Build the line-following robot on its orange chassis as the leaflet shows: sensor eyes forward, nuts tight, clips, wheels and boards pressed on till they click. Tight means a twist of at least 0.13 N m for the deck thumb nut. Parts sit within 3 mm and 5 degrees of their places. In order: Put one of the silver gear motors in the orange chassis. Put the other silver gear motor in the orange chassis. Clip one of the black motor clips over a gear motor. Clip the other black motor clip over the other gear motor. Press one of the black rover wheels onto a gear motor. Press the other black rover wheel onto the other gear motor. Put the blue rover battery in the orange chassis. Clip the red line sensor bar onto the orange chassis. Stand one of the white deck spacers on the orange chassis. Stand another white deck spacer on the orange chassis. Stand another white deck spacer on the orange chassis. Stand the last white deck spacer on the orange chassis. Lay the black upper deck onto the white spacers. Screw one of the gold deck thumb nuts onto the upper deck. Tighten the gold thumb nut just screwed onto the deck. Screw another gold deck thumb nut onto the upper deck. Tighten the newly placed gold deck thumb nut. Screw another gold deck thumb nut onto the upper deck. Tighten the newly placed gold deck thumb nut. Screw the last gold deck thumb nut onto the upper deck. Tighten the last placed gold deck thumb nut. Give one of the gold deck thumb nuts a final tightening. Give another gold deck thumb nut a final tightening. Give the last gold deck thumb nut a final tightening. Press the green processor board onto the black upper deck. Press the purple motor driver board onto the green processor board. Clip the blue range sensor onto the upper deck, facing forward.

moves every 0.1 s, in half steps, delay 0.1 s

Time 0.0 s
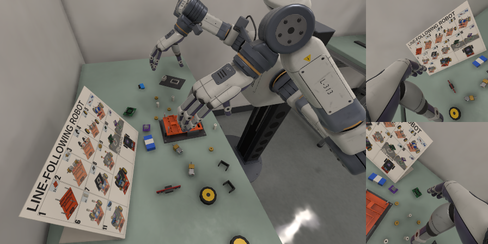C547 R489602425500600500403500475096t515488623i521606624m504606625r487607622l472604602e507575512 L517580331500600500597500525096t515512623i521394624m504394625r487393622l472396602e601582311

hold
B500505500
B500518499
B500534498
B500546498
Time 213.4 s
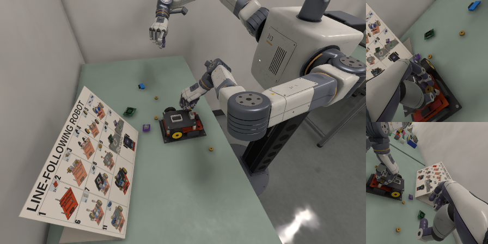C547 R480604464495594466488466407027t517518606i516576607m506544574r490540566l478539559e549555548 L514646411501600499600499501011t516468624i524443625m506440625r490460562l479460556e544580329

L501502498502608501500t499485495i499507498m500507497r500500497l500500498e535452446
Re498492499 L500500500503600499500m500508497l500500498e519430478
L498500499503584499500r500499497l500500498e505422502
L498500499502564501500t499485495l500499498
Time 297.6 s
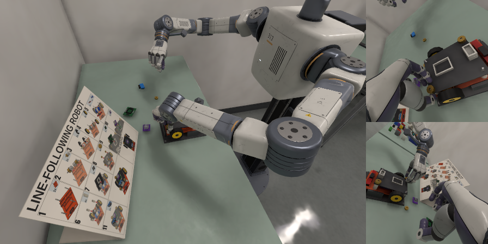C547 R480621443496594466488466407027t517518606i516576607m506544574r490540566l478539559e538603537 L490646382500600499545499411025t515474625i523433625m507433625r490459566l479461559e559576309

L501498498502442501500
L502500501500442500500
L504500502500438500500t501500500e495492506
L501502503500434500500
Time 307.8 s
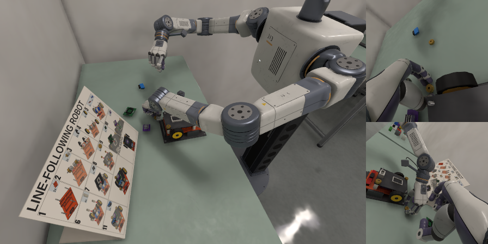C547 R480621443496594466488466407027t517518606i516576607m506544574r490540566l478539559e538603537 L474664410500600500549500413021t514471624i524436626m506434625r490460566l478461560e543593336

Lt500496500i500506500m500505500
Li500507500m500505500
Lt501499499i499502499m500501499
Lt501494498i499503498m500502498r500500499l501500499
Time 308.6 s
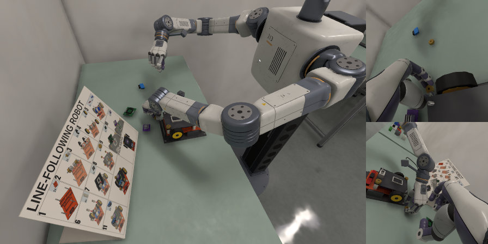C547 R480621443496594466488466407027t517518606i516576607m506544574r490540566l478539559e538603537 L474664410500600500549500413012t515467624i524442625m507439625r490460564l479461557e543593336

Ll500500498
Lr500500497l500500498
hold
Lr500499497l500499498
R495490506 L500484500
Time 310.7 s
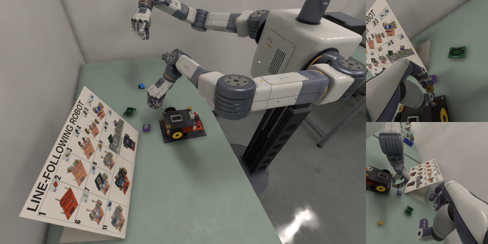C547 R460596468496594466488466407027t517518606i516576607m506544574r490540566l478539559e531593534 L477641408500600499583500556011t514467624i524442625m506440625r490457556l478459551e536579349

L519498491496414498500
L519496491498414499500
L522498490498416499500e497512556
L524502486498418499500e495484550
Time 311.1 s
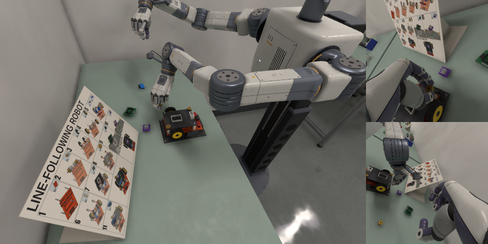C547 R460596469496594466488466407027t517518606i516576607m506544574r490540566l478539559e531592534 L481639406501600498536501593011t514467624i524442625m506440625r490457556l478459551e535584362

L521510487498432499500e495474540
L517518490498450499500e499486526
L511516494498472499500t501492498m500503499l500499500e500500515
Lt501494498i498505498m500502499e499502506
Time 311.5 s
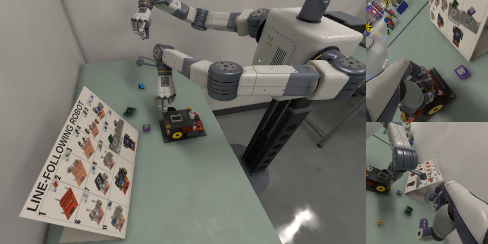C547 R460596469496594466488466407027t517518606i516576607m506544574r490540566l478539559e531593534 L485641404502600498488502599011t514467624i524442625m506440625r490457556l478459551e535581369

hold
hold
Li499504499
hold
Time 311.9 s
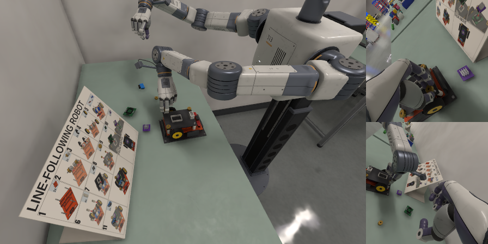C547 R460596469496594466488466407027t517518606i516576607m506544574r490540566l478539559e531593534 L486642403502600497484503599012t514468624i524442625m506440625r490457556l478458551e535581370

R500500500 L497504501502500501500
L497506501
L498506499
L500506500
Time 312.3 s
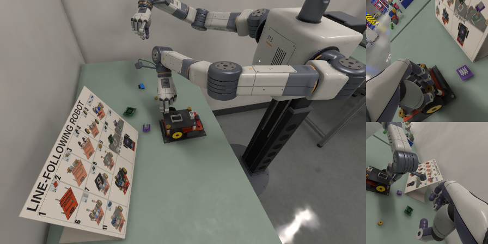C547 R460596469496594466488466407027t517518606i516576607m506544574r490540566l478539559e531593534 L485643404502600498484502599012t514467624i524441626m506439625r490457556l478458551e535582370

L500506500
L500506500
L500506500
hold
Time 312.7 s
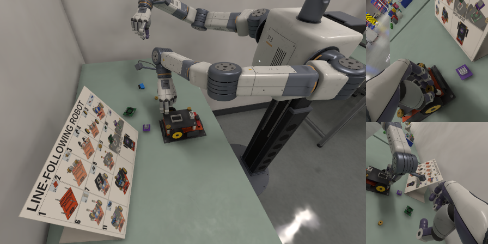C547 R460596469496594466488466407027t517518606i516576607m506544574r490540566l478539559e531593534 L485644404502600498484502599012t514467624i524441626m506439625r490457556l478458551e535582370

hold
hold
L500506500504548502500t501492498i499506498l501501500e499498458
L500510500505596502500t501490498i499507498m500504499e503504414
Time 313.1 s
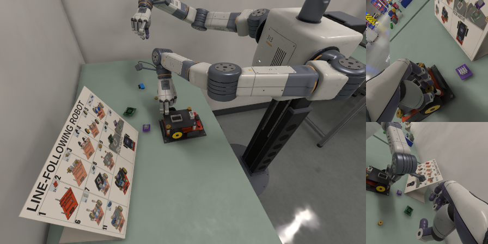C547 R460596469496594466488466407027t517518606i516576607m506544574r490540566l478539559e531593534 L485645404502600498484502599012t514467624i524441626m506439625r490457556l478458551e535583370

L501508498504620502500t501489497i499508497e510502395
L501502498502622501500t502488496m500506497e513488401
L500502500500622500500t503485495i498508497m500507497
L500502500500622500500t503484495e526468398
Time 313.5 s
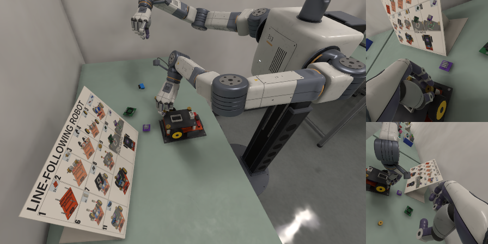C547 R460596468495594466488466407027t517518606i516576607m506544574r490540566l478539559e531592534 L485646404500600500556500583010t514467624i524443625m506440625r490457556l478459551e536582352

L501500498500622500500
L501500498502620501500t502484495e538476405
L501502498503614499500l500499500
L499502497501606498500
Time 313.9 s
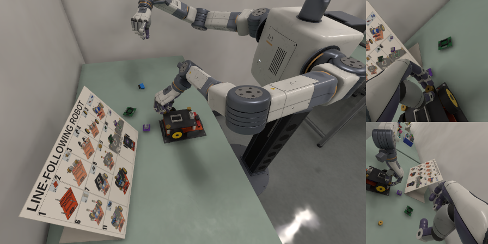C547 R460596469495594466488466407027t517518606i516576607m506544574r490540566l478539559e531592534 L486646404500600499600500510010t514467624i524443625m506440624r490457556l478459551e543576332

Re500498500 L499502497501592498500e524484460
L498502499502576501500
L498502499503566499500
L498500499503562499500t501486495m500505498
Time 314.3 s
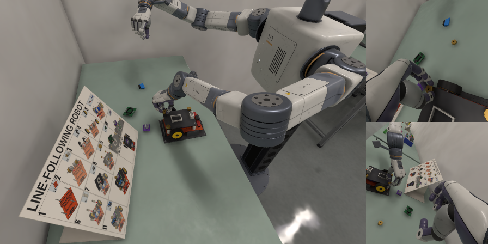C547 R460596469496594466488466407027t517518606i516576607m506544574r490540566l478539559e531592534 L486646404500600499584500445010t514467624i524443625m506440625r490457556l478458551e548573322

L496500498502564501500
L496500498500564500500t501486496e503552497
L496500498500564500500t501485495e498576510
L496502498500566500500t501484495m500506498
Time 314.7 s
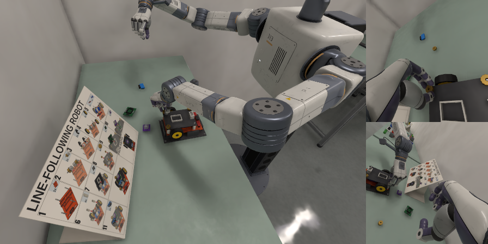C547 R460596469495594466488466407027t517518606i516576607m506544574r490540566l478539559e531592534 L486646403500600500551500414010t514467624i524443625m506440625r490457556l478458551e548578321

L496502498500580500500
L496502498500594500500
L496502500500604500500
L496502500498616499500e453504621
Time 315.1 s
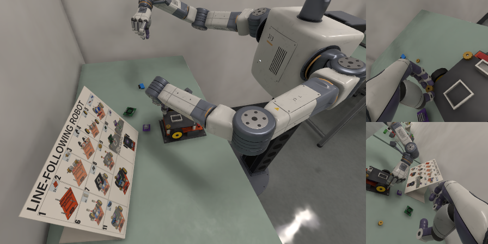C547 R460596468495594466488466407027t517518606i516576607m506544574r490540566l478539559e531592534 L486646403500600500499500400010t515466624i524442625m506440625r490457556l478458551e545590329

L497502501498620499500
L497502501498618499500
L499500502498592499500
L499500502498550499500
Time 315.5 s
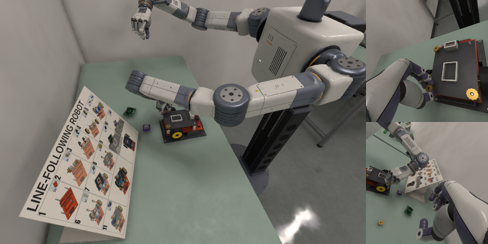C547 R460596468495594466488466407027t517518606i516576607m506544574r490540566l478539559e531592534 L485646403499600501426501433010t515466624i524442626m506440625r490457556l478458551e537589355

hold
Lt499486495i498510496
hold
Lt499489497i499507498m500504498
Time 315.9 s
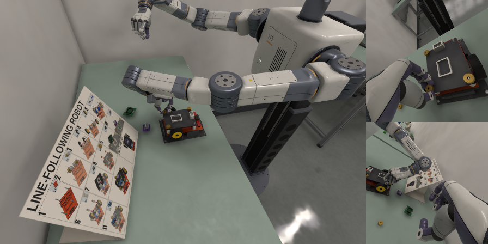C547 R460596468495594466488466407027t517518606i516576607m506544574r490540566l478539559e531592534 L485646403500600502413501451010t515466624i524442625m506440625r490457556l478458551e535588365

Lt500496499i499502499m500502499
Lt501501500i500499500m500499500
Lt501503500i500497500m500497500
Lt500505500i500495500m500495500
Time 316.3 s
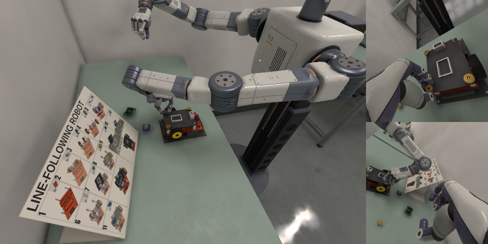C547 R460596468495594466488466407027t517518606i516576607m506544574r490540566l478539559e531592534 L485646403500600501413501451013t515468624i524440625m506439625r490457556l478458551e535588365

Lt500506500i500492500m500494500r500502504l500502503
L500500500498500499500t500504500i499493500m500496500r500501503l501503505
Lt500502500i499497500r500502507l501503505
Lm501500500r500500504l501501504
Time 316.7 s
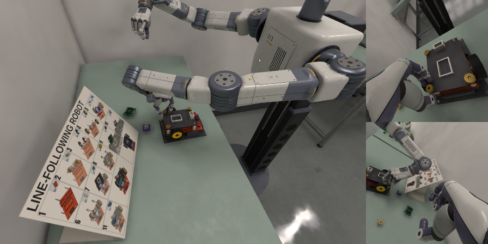C547 R460596469496594466488466407027t517518606i516576607m506544574r490540566l478539559e531592534 L485646403500600501413500451025t515473624i524432626m506433625r490458559l478460554e535588366

Li500501500r500500504l500500504
L500500500500492500500r500500502
L500500500499454502500r500500502e505502425
L502502501499412502500
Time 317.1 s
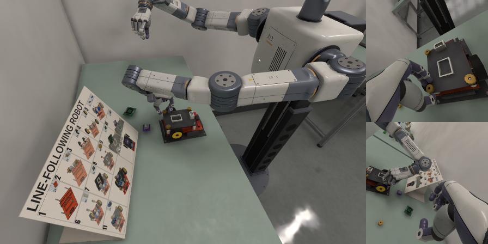C547 R460596469496594466488466407027t517518606i516576607m506544574r490540566l478539559e531592534 L485646404500600500416500446025t515474624i524433625m507433625r490459564l478461559e535588365

L502500496500388500500r500501501e534512349
L501498498503382499500r500501501
L501498503504384502500e548496377
L500498504504386502500r500500501e544474397
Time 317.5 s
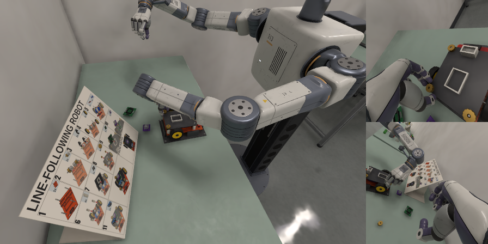C547 R460596468496594466488466407027t517518606i516576607m506544574r490540566l478539559e531592534 L485646403500600499478499403025t515474624i524433625m507433625r490460565l478461559e541590339

L501498503504402502500
L500500500502418501500e520452456
L500500500502426501500
L500498500502430501500
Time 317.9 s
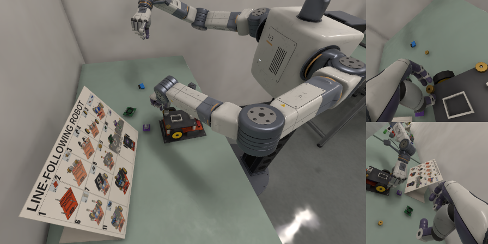C547 R460596469496594466488466407027t517518606i516576607m506544574r490540566l478539559e531592534 L485646403500600499543499410025t515474624i524433625m507433625r490460566l478461559e548583323

Re498500499 L502500501502432501500e502474495
Re498500499 L502500501500432500500e503512497
L500500500500430500500
L496500498500420500500
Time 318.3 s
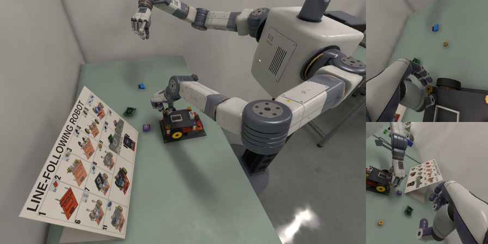C547 R460596469496594466488466407027t517518606i516576607m506544574r490540566l478539559e531592534 L486646404500600499580499440025t515474624i524433625m507433625r490460566l478461559e549578321

L497500501500412500500
L498498504500402500500
L497500501499392502500
L498500499499384502500e462522586
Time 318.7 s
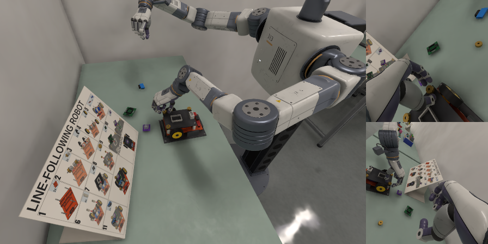C547 R460596469496594466488466407027t517518606i516576607m506544574r490540566l478539559e531592534 L485646403500600501600500500025t515474624i524433625m507433625r490460566l478461559e546582327

L500502500498380499500
L500500500499382497500e469526604
L502502501499382497500e473512604
L503500499498382499500e478502604
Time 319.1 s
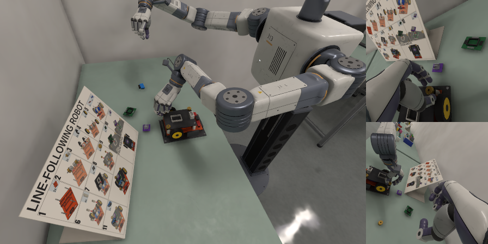C547 R460596469496594466488466407027t517518606i516576607m506544574r490540566l478539559e531592534 L485646403500600501566499575025t515474624i524433625m507433625r490460566l478461559e539588345

L502500501496382498500
L504500502499412497500e493504576
L504502502499458497500
hold
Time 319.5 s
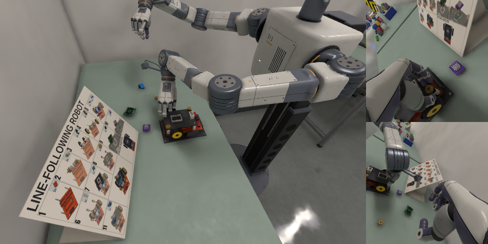C547 R460596469496594466488466407027t517518606i516576607m506544574r490540566l478539559e531592534 L485646403500600500502500600025t515474624i524433625m507433625r490460566l478461559e536589363

hold
hold
L500500500500500500500t500496500i500505500m500504500
hold
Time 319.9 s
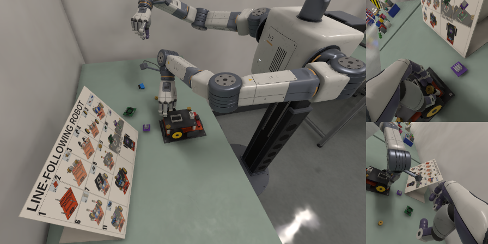C547 R460596468496594466488466407027t517518606i516576607m506544574r490540566l478539559e531592534 L485646403500600500501500600025t515473624i524433625m507433625r490460566l478461559e535588364

Lt500496500i500506500m500505500
Lt500497500i500506500m500505500
Lt500501500i500506500m500505500
Li500506500m500505500
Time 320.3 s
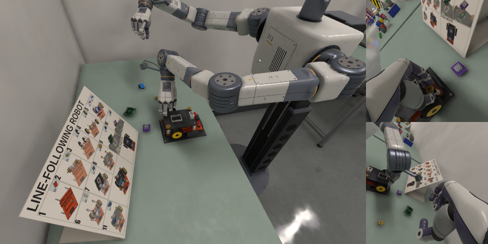C547 R460596469496594466488466407027t517518606i516576607m506544574r490540566l478539559e531592534 L485646403500600500501500600015t515470624i524440626m507439625r490460566l478461559e535588364

Lt500496499i500502499m500501499
Lt501488497i499504498m499503498r500500498l501500499
Lt501482495i498506497m499505497r500500497l501500497
Lt501482495i498508497m499507497
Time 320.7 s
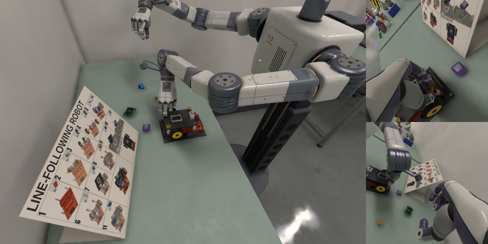C547 R460596469496594466488466407027t517518606i516576607m506544574r490540566l478539559e531592534 L485646403500600500501500600012t515469624i524442626m506441625r490460565l479461559e535588364

L500500500500510500500m500508497r500500497
L500502500500554500500i498509497r500500497l501500498
L498502499500598500500l501499498
L498502499500620500500r500500497l500499498e511462402
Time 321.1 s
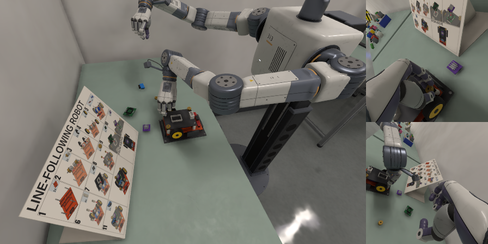C547 R460596469496594466488466407027t517518606i516576607m506544574r490540566l478539559e531592534 L485646403500600500525500597010t515467624i524443625m506441625r490460561l479461555e536588361

L498502499501624498500
L498502499501626498500i499507497r500499497l500500498e527466396
L498502499500626500500
L500502500502624501500r500499498l500499498e538474405
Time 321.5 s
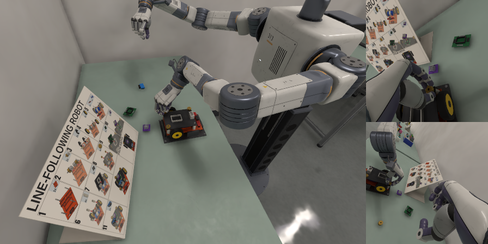C547 R460596469496594466488466407027t517518606i516576607m506544574r490540566l478539559e531592534 L485646403501600499591500541010t516468624i524443625m506442625r490459558l479460553e539581341

L500502500502620501500
L498500499502604501500r499499499e531478440
Re500498500 L498502499503588499500e520472465
L498502499501578498500
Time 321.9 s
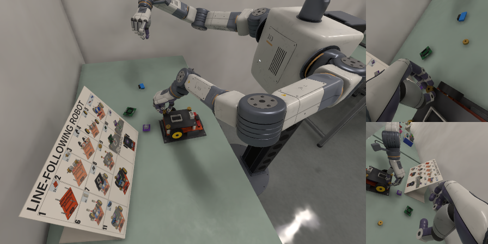C547 R460596468495594466488466407027t517518606i516576607m506544574r490540566l478539559e531592534 L486646403500600499593500463010t516468624i524443625m506442625r490458557l478459552e546576325

L497502501500574500500t499484495r500499499l500499499
L497502501502568501500
L497500501502564501500
L497500501502564501500e503562499
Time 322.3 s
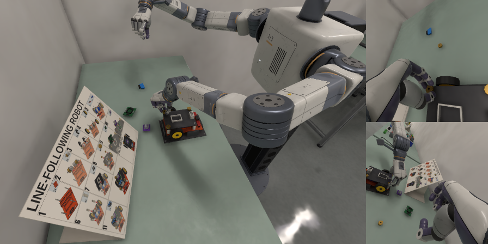C547 R460596469495594466488466407027t517518606i516576607m506544574r490540566l478539559e531592534 L486646403500600499563500423010t516468624i524443625m506442625r490458556l478458551e548573322

L497502501501572498500
L497502501501582498500
L497502501500590500500
L497502501500600500500
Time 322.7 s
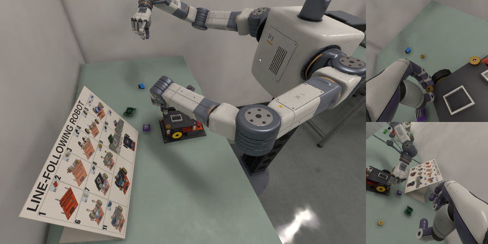C547 R460596468495594466488466407027t517518606i516576607m506544574r490540566l478539559e531592534 L486646403500600500515500401010t516468624i524443625m506442625r490458556l478458551e547585325

L497502501500614500500
L497502501499622497500
L499502502499616497500
L499500502499576497500
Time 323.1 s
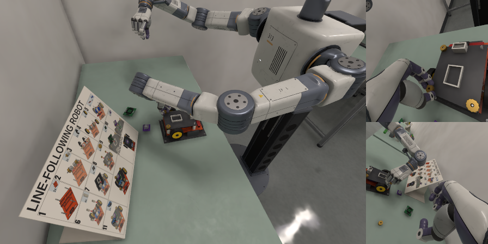C547 R460596468495594466488466407027t517518606i516576607m506544574r490540566l478539559e531592534 L485646403499600501440500420010t517467624i524442625m506442625r490458556l478458551e539590345

L501500503498532499500
Lt497485494i498509497m500506497r500499500
hold
hold
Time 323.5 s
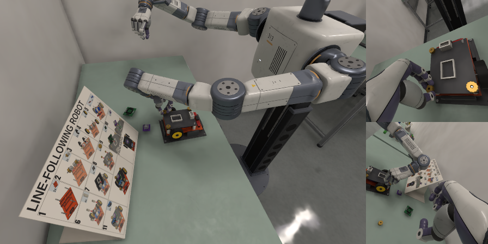C547 R460596468496594466488466407027t517518606i516576607m506544574r490540566l478539559e531592534 L486646403499600501423500437010t516467624i524442625m506442625r490457556l478458551e536589357

L499500502t500492498i499504499m500503499
Lt501500500i500499500m499500500r500501500
Lt501502500i500497500m500498500
Lt500504500i500496500m500496500
